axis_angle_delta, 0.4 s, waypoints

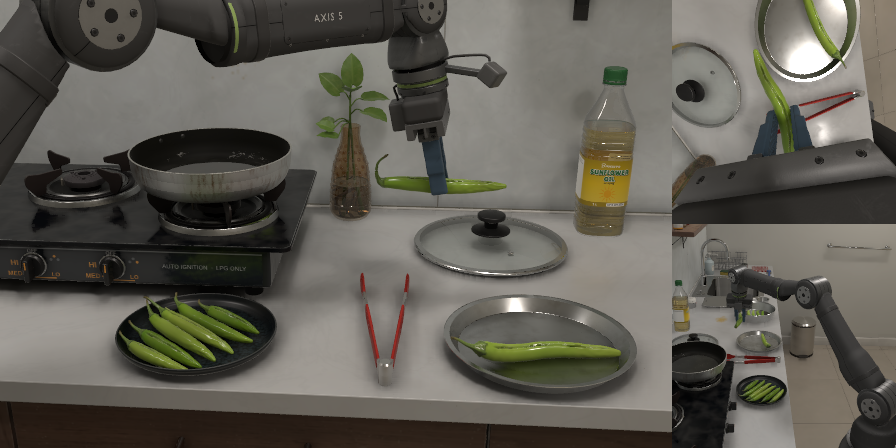R 761 -66 1052, 13 -15 -98, -77 -64 0, 20. Camera -9 -779 1405, 60 71 -37, 77 -64 0

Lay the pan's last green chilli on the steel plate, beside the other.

position: 2.8 -11.9 -9.8; rotation: -0.01 0.00 1.00 14.8; gripper: 1.9
